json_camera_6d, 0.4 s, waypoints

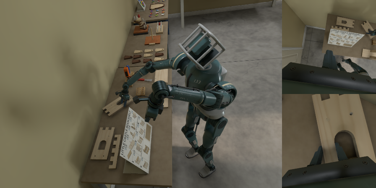R -176 104 1936, -17 87 46, -62 -46 64, 40. L 31 121 942, -23 66 72, 17 -70 70, 0. Base. Camera 1386, -17 -71 -68
{"right": {"position": [-0.176, 0.104, 1.936], "rotation": [-0.767, 0.176, -0.618, -0.619, -0.457, 0.638], "gripper": 0.040}, "left": {"position": [0.031, 0.121, 0.942], "rotation": [-0.959, -0.281, -0.045, 0.171, -0.696, 0.697], "gripper": 0.000}, "base": [0.000, 0.000, 0.000]}

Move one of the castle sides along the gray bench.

{"right": {"position": [-0.177, 0.106, 1.938], "rotation": [-0.767, 0.176, -0.617, -0.619, -0.457, 0.639], "gripper": 0.060}, "left": {"position": [0.032, 0.121, 0.942], "rotation": [-0.959, -0.281, -0.046, 0.171, -0.696, 0.697], "gripper": 0.000}, "base": [0.000, 0.000, 0.000]}
